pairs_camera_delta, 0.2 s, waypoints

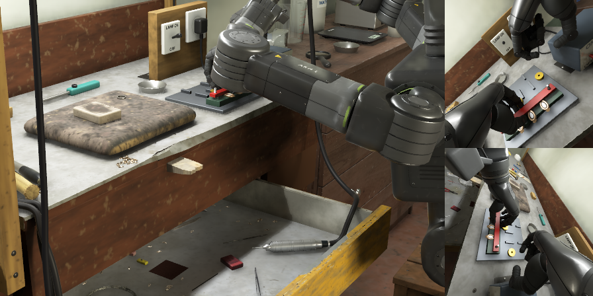R 64 -239 1865, -1 93 36, -90 15 -41, 16, tips 17 25 107, 17 69 108, 7 44 74, -10 40 66, -21 39 59. L 14 -146 1764, -1 93 38, 75 26 -61, 12, tips 15 -34 124, 21 -61 126, 4 -60 125, -13 -58 121, -27 -57 110. Base. Camera 1458, 2 -93 -36

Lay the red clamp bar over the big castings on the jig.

R: position x=+0 y=+0 z=+0 grip=+3 thumb thumb_x=+0 thumb_y=-2 thumb_z=+0 index index_x=+0 index_y=+2 index_z=+0 middle middle_x=+0 middle_y=+0 middle_z=-1 ring ring_x=+0 ring_y=+0 ring_z=+0 little little_x=+0 little_y=+0 little_z=+0 | L: position x=+0 y=+0 z=+0 grip=+3 thumb thumb_x=+0 thumb_y=+2 thumb_z=+0 index index_x=+0 index_y=-2 index_z=+0 middle middle_x=+0 middle_y=-1 middle_z=+0 ring ring_x=+0 ring_y=-1 ring_z=+0 little little_x=+0 little_y=-2 little_z=+0 | base forward=+0 left=+0 turn_left=+0.0
